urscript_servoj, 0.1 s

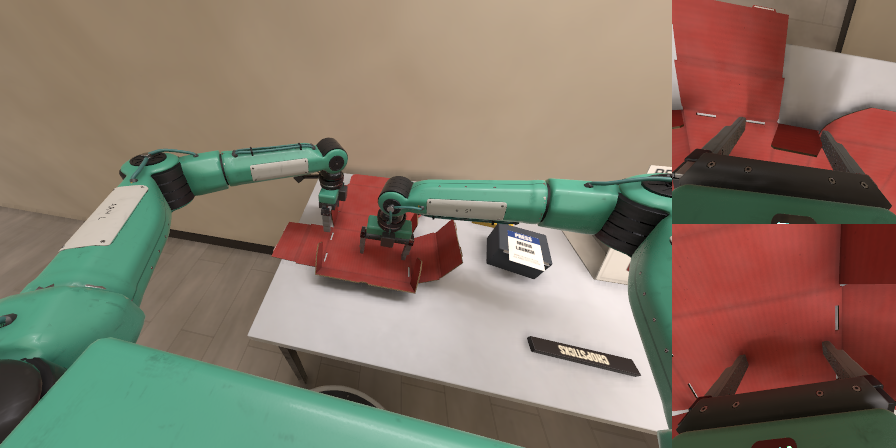R joints 93 21 -106 99 -90 74 -103, 551 -34 15, 0 0 -100, 1 -100 0, 109. L joints 85 31 -91 88 86 -87 146, 640 139 47, 0 0 -100, 100 -2 0, 109. Torso joints 510. Base. Camera 131 17 543, 68 15 -72, 21 -98 0
servoj([1.6189, 0.3707, -1.8556, 1.7214, -1.5679, 1.2993, -1.8048]) # right
rq_move(1) # right
servoj([1.4852, 0.5390, -1.5840, 1.5348, 1.5009, -1.5137, 2.5460]) # left
rq_move(2) # left
set_torso([0.510])
set_base([0.000, 0.000, 0.0000])

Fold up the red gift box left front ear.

servoj([1.5881, 0.3717, -1.8717, 1.7108, -1.5909, 1.2670, -1.8117]) # right
rq_move(0) # right
servoj([1.5002, 0.5409, -1.5737, 1.5399, 1.5683, -1.5625, 2.5465]) # left
rq_move(6) # left
set_torso([0.513])
set_base([0.000, 0.000, 0.0003])
